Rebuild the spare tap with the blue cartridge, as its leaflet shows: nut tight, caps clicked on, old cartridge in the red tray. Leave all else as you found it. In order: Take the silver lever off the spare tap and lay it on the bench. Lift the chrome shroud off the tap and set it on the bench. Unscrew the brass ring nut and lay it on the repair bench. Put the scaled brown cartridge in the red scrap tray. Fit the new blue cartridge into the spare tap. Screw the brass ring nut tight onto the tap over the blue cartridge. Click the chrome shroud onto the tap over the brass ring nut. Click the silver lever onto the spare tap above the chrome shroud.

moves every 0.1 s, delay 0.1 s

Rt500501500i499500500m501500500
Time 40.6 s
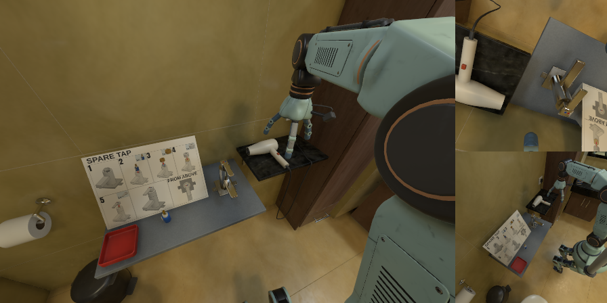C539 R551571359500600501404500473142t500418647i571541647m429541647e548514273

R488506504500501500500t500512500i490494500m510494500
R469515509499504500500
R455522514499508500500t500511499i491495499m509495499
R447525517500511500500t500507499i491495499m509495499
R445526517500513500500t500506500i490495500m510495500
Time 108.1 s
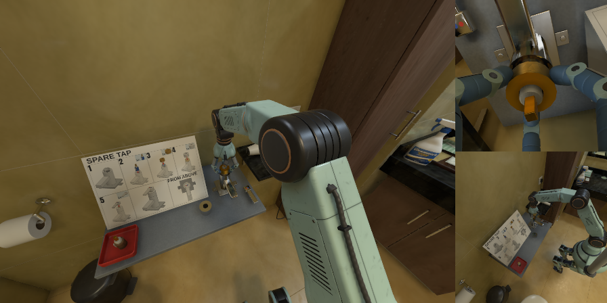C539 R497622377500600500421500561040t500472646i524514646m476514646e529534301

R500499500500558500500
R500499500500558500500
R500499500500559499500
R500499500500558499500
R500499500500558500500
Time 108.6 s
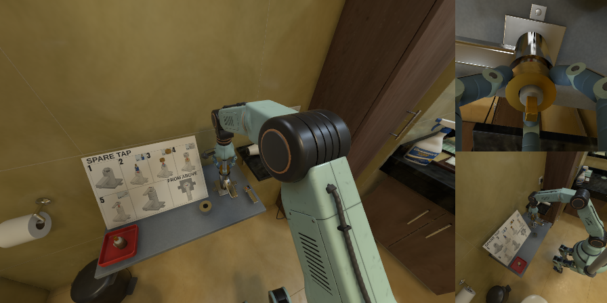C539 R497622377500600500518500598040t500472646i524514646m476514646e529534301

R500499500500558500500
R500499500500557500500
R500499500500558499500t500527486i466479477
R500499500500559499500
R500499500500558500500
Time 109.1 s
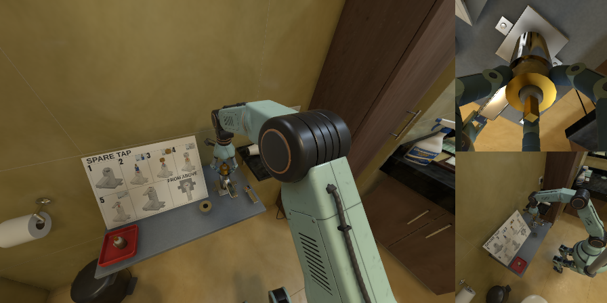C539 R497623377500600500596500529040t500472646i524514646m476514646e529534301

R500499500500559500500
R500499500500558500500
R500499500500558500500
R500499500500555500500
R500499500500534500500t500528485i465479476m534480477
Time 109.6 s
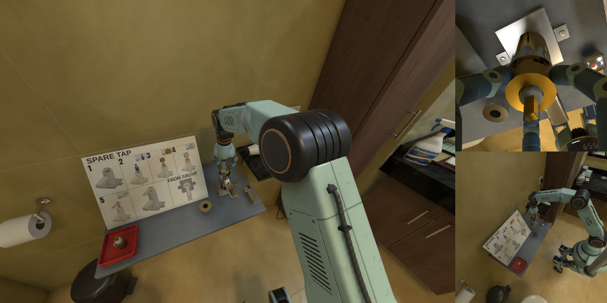C539 R497623377500600500571500430040t500472645i524514646m476514646e529534301

R500499500500512500500
R500499500500502500500
hold
Rt500522490i472483483m527483484
Rt500508497i490494496m510494496
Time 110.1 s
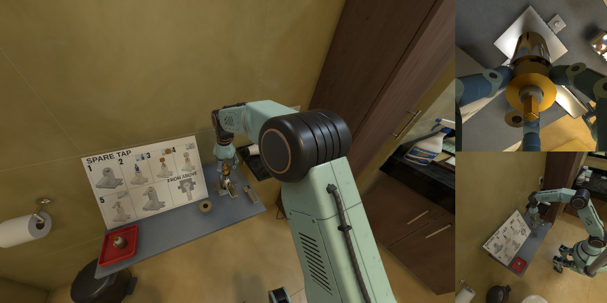C539 R497623377500600500563500423040t500472645i524514646m476514646e529534301

R500499500500499500500t500499500i501500500m499500500
Rt500497500i502501500m497502500
R500500500500496500500t500496500i504502500m496502500
R500500500500476500500
R500500500500454500500
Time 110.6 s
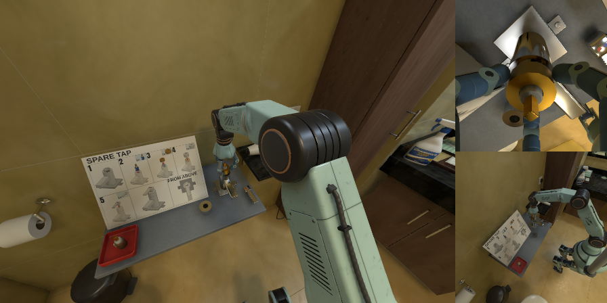C539 R497622377500600500575500434049t500468646i528516646m472516646e529534301

R500500500500444500500t500498500i502501500m498501500
R500500500500442501500i502501500
R500500500500442501500t500498500m498501500
R501500500500442500500t500499501
R500500500500442500500t500499501
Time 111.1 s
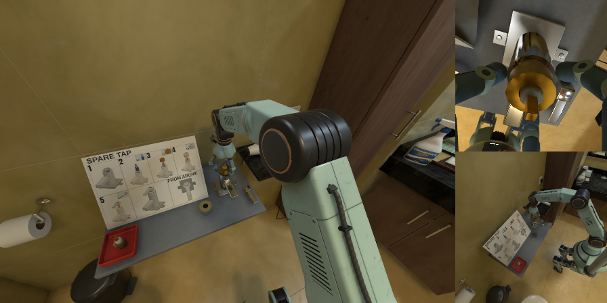C539 R497622377500600500594500535054t500465646i530518646m470518646e529534301

R500500500500442500500
R500500500500443500500
R500500500500442500500
R500500500499442500500
R500500500499442500500
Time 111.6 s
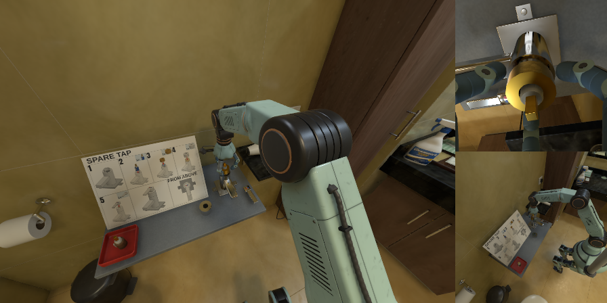C539 R497622377500600500512500599055t500465647i531518646m469518646e529534301

R500500500500442500500
R500500500500441501500
R500500500500442501500
R500500500500442500500
R500500500500442500500
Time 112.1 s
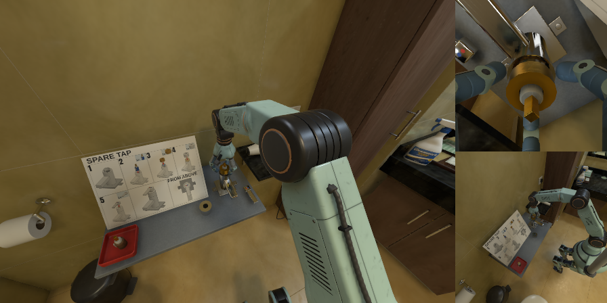C539 R497622377500600500417500556055t500465647i531518646m469518646e529534301

R500500500500442500500
R500500500500441500500
R500500500500441500500
R500500500500442500500
R500500500500442500500
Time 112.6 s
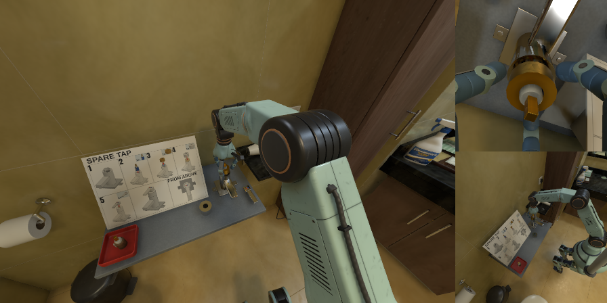C539 R497622377500600500412500452055t500465647i531518646m469518646e529534301

R500500500500442500500
R500500500500442500500
R500500500500443501500
R500500500500445501500t500505500i496498500m503498500
R500500500500466500500
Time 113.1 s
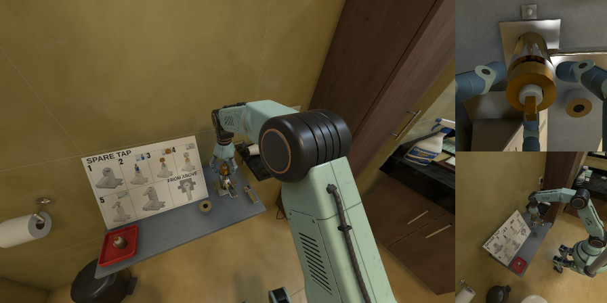C539 R497622378500600500500500400053t500466647i530517646m470518646e529534301

Rt500505500m503498500
R500500500500498500500t500505500i496498500m503498500
Ri496498500m503498500
Rt500500499m503498500
Rt500507498i493495498m507496498
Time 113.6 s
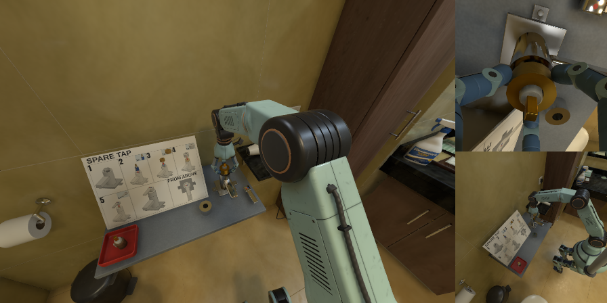C539 R497622378500600500511500401044t500471647i526515647m473515646e529534301

Rt500521491i476486488m524486488
Rt500533483i464479475m536479476
Rt500533482i463478473m537478474
R500500499500504500500t500530484i466480476m535479477
R500499499500525500500t500528486i467481478m533480479
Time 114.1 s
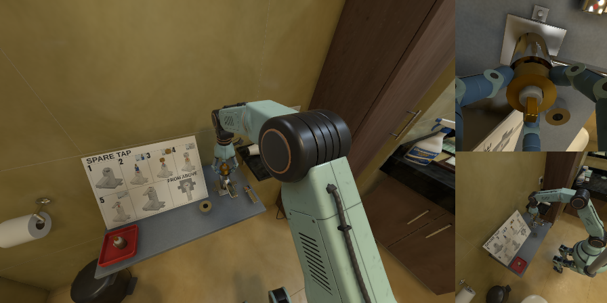C539 R497623377500600500509500400039t500473646i524514646m475515645e529534301

R500499499500546500500i468481479
R500499499500557500500i468482479m532480480
R500499500500558499500
R499500500500558499500
R499499500500558500500t500527487i468482480m531480480
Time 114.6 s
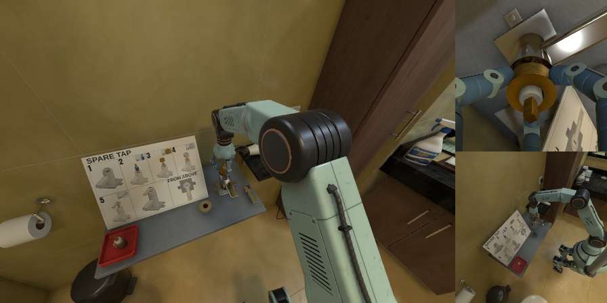C539 R497623377500600500422501438039t500473646i524514646m476515645e529534301

R500499500500559500500
R500500500500558500500
R500499500500558500500m530479481
R500499500500558500500
R500500501500558500500
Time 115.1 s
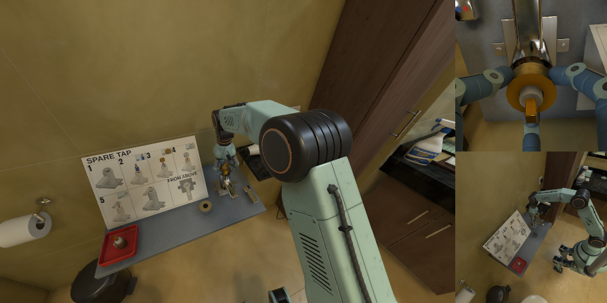C539 R497623377500600500409500541040t500473646i524514646m475515646e529534301

R500500501500559500500i469482480
R500499501500558500500
R500499501500558500500
R501500501500558500500
R501500500500559500500
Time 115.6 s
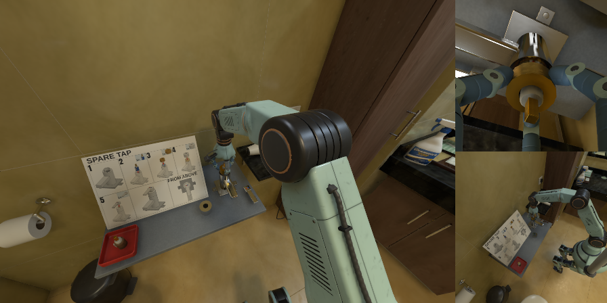C539 R497623377500600500496500600040t500473646i524514646m475515646e529534301

R501499500500558500500
R501499500500559500500
R501500500500557500500
R501500500500559500500
R501499500500558500500
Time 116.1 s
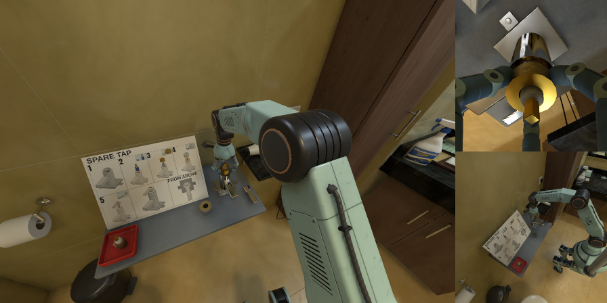C539 R497623377500600501587500550040t500473646i524514646m475515646e529534301

R501500500500559500500
R501500500500558499500
R501499499499558499500
R501500499500559500500
R500500499500554500500
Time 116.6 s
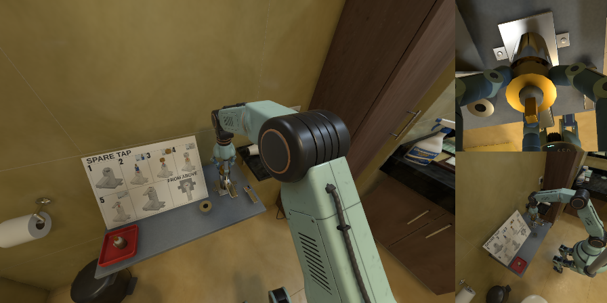C539 R497623377500600500583500444040t500473646i524514646m475515646e529534301

R500499499500533500500
R500499499500512500500
hold
hold
R500499499500499500500t500521491i475487487m523483487
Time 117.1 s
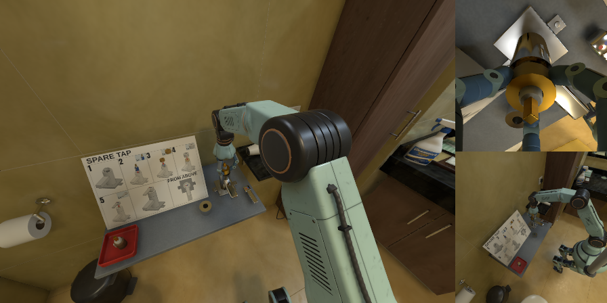C539 R497623377500600500563500422040t500473646i524514646m475514646e529534301

R500499499500498500500t500507498i491495497m509494497
Rt500499500i501500500m499501500
R500500499500496500500t500497500i503501500m498502500
R500500500500477500500t500496500i504502500m496503500
R500500500500457500500t500495500i505503500m495503500
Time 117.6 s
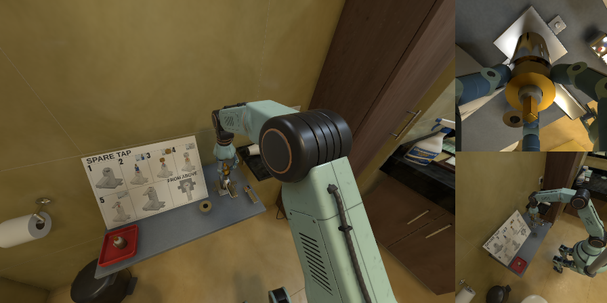C539 R497623377500600500574500433046t500468646i527515646m473516646e529534301

R500500500500448500500t500495500m497502501
R500500500500447500500t500497500
R500500500500446500500t500499500
R500500500500446500500
R500500500500446500500
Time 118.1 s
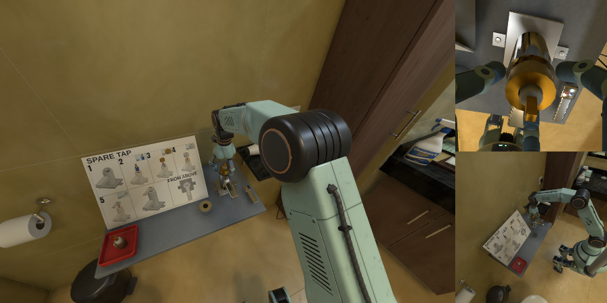C539 R497623377500600500596500526055t500464647i531517646m470518647e529534301

R500500500500446500500
R500500500499447500500
R500500500499446500500
R500500500500446501500
R500500500500446501500
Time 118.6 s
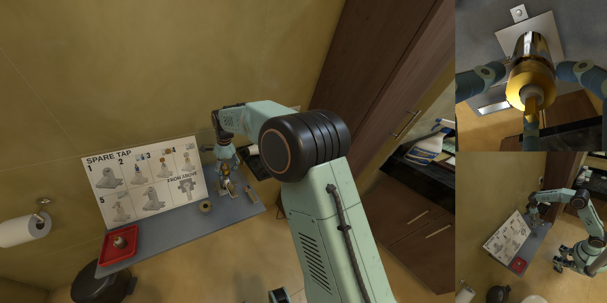C539 R497623377500600500529500596055t500464647i531517646m470518647e529534301

R500500500500446500500
R500500500500446500500
R500500500500445500500
R500500500500446500500
R500500500500446500500
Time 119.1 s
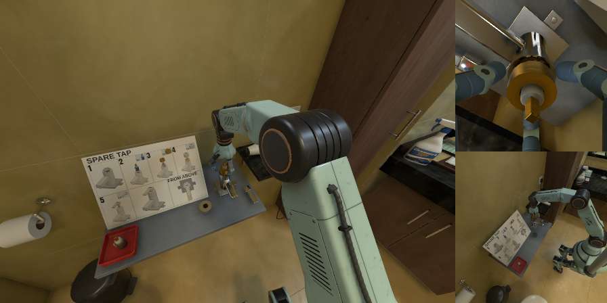C539 R497623377500600500434500575055t500464647i531517646m470518647e529534301

R500500500500450500500t500505500i496498500m505497500
R500500500500470500500
R500500500500489500500t500505500
Rt500505500i496498500m504497500
Rt500504500i496498500m501499500
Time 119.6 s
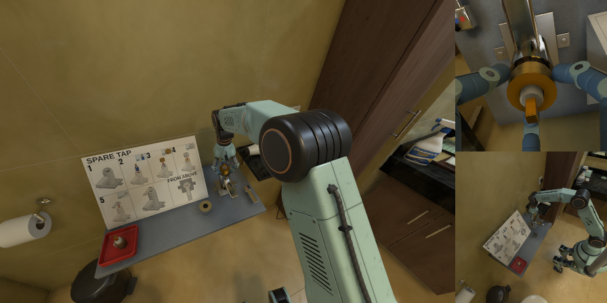C539 R497623377500600500406500535045t500470647i527516646m474515647e529534301

Rt500501500i499500500m502499499
Rt500513494i483490492m519489491
Rt500526487i469482481m533481479
R500500500500504500500t500530484i464479476m538478474
R500499500500522500500i464479476
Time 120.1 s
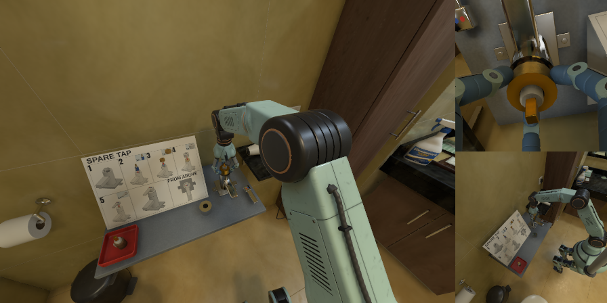C539 R497623377500600500407500538040t500473645i525514645m476514646e529534301

R499499500500542500500t500530484i463478474m538478473
R499499500500551500500m537478473
R499499500500552500500m536478474
R499499500500553500500
R499499500500554500500i463480475
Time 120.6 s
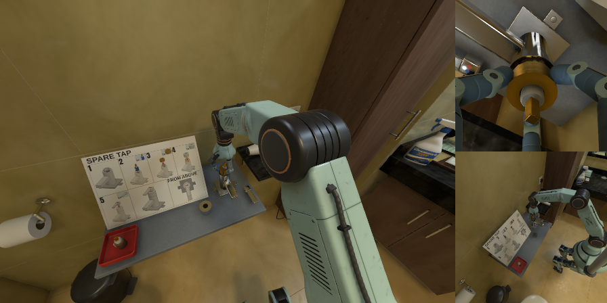C539 R497623377500600500472500596039t500473645i525514645m477514646e529534301

R500499500500553500500
R500499500500553500500
R500499500500552499500
R500499501500552499500
R500499501500553500500m535478475
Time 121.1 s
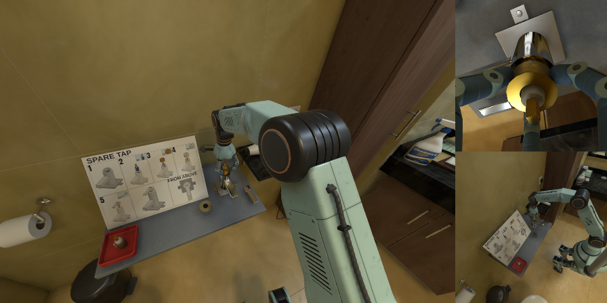C539 R497623377500600500565500576039t500473645i525514645m477514646e529534301

R500499501501554500500
R500499501500554499500
R500499501500550499500
R501499501500531500500
Rt500529485i462487477m532472475
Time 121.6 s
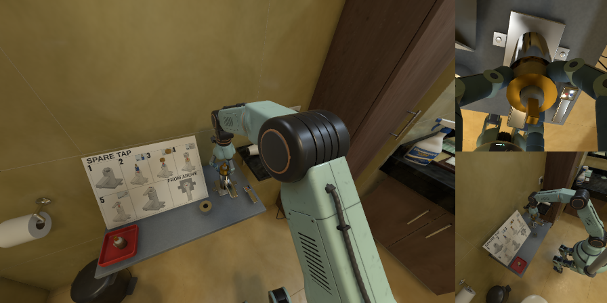C539 R497623377500600500600500501039t500473645i527507645m481520645e529534301

Rt500528485i460490477m529469476
Rt500528486i460492478m527468477
Rt500521490i468490484m525476483
R501498500t500508498i489497497m508491497
R501495500t500499500i501500500m500501500
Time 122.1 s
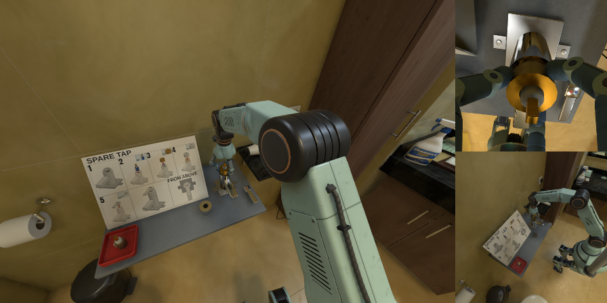C539 R497623377500600500600500500040t500472646i528507645m480520646e529534301

R500482500500497500500t500497500i503502500m498502500
R499469498500490500500t500501499i500500499m501500499
R492467486500479500500t500499500i501501500m499501500
R483474474500469500500t500489501i508509501m487503501
R475489461500460500500t500487501i508511501m485502501
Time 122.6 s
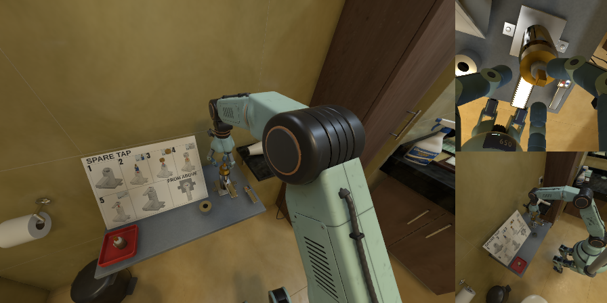C539 R494610372500600500596500528047t500468646i530510645m478522646e529529295

R470505452500454500500i507510501m487500500
R470521453500451500500i503506501m493499500
R474533459499451500500i501504501m496499500
R480545467499453500500t500499500
R486552476499458500500
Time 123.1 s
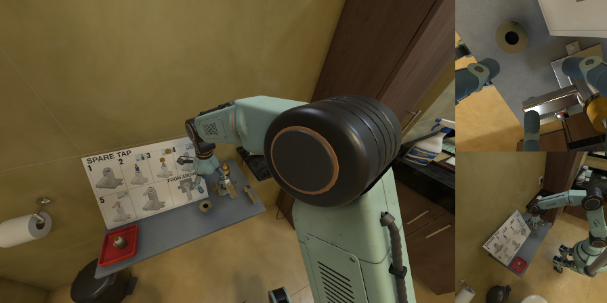C539 R479623349501600501537499593068t500458646i537521647m464521646e526524286

R491549485499465501500
R496541493499472501500
R499523498500484501500
R500508499
hold
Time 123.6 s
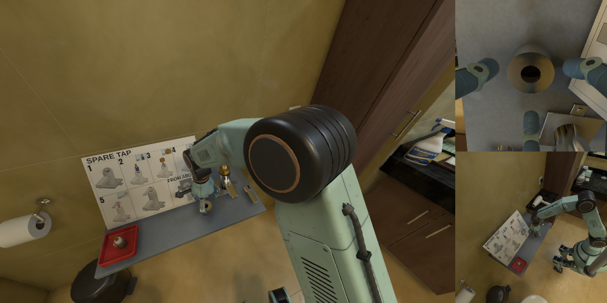C539 R477640345500600500497500600069t500458646i537521647m463521646e522528290

hold
R500513500
R499526500i499499500
R499526500t500508499i489494498m510494498
R500519500t500503500i498499500m502498500
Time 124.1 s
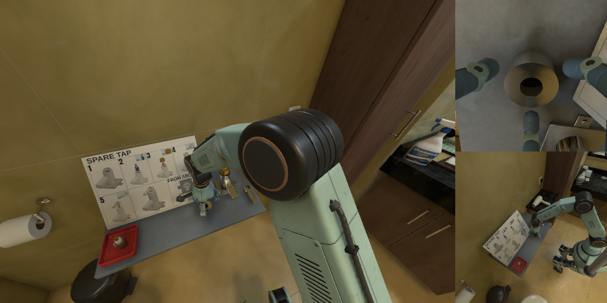C539 R476648345500600500497500600065t500459646i535520647m465521646e519531293

R501510500t500512498i485491496m515491497
R500503500t500498501i503502501m497501501
hold
Rt500504499i494497499m506497499
Rt500522493i473484488m527485489
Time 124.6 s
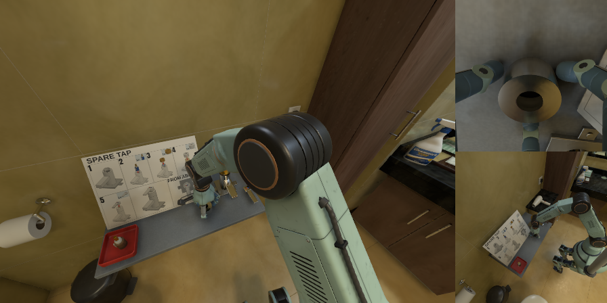C539 R476651345500600500497500600057t500462647i531518647m468518646e519532294

Rt500536484i458476474m542476475
Rt500505499i493496498m507496498
Rt500519493i476486488m523487489
Rt500532485i462478475m537479476
Rt500536482i459476470m541477471
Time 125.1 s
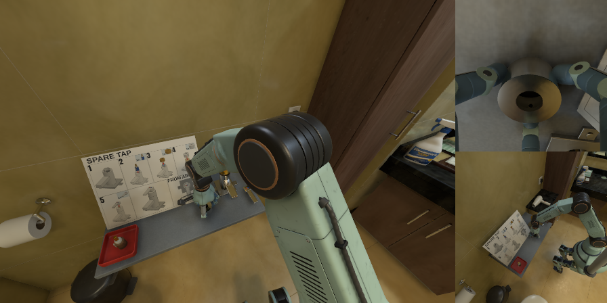C539 R476651345500600500497500600046t500467646i526516645m474515645e519532294

Rt500535482
Rt500533483i461476472m539478473
Rt500532485i463476474m538479475
Rt500531486i463477475m537479476
R500497500t500530486
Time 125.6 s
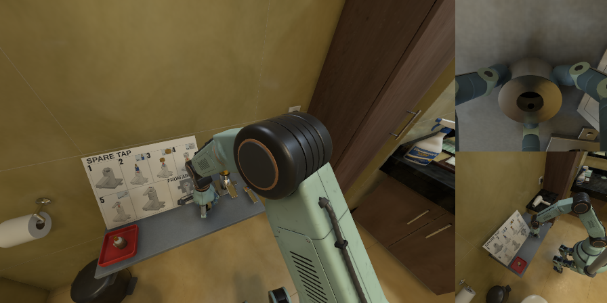C539 R476651345500600500497500600046t500468645i526516645m474515645e519532294

R500482501500499500500i464477475m536479476
R501463502500497500500
R504449505500493500500
R507441511500488500500
R512441520500483499500
